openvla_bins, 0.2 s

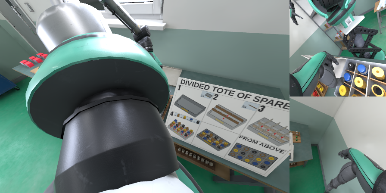R 461 167 -182, 9 64 76, 94 -31 15, 96, tips 15 -12 123, 21 106 124, 4 106 125, -13 107 122, -28 104 102. L 32 -71 488, 14 75 65, -31 -59 74, 29, tips 15 -16 124, 15 -77 125, 6 -43 74, -10 -40 65, -21 -38 59. Base. Head 71 48. Camera 532, -8 -64 -76

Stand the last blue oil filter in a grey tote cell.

128 128 128 128 128 128 255 128 128 128 128 128 128 128 128 128 128 128 128 128 128 128 125 125 126 128 128 128 80 128 128 128 128 128 128 128 128 128 128 128 128 128 128 128 128 128 128 128 128
